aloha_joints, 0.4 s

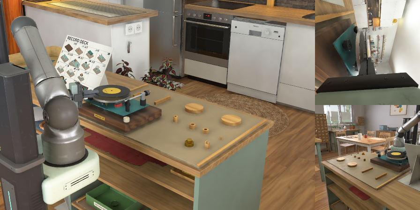R joints -78 48 -17 120 90 -74 -103, 444 296 124, 94 -35 -5, 5 -2 100, 1. Torso joints 508. Base. Camera -681 -1052 784, 70 60 -38, 66 -75 1
[-1.355, 0.830, -0.305, 2.101, 1.566, -1.289, -1.801, 0.01, 0.508, 0.000, 0.000, 0.000]

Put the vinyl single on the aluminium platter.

[-1.364, 0.842, -0.316, 2.098, 1.567, -1.273, -1.793, 0.00, 0.508, 0.000, 0.000, 0.000]
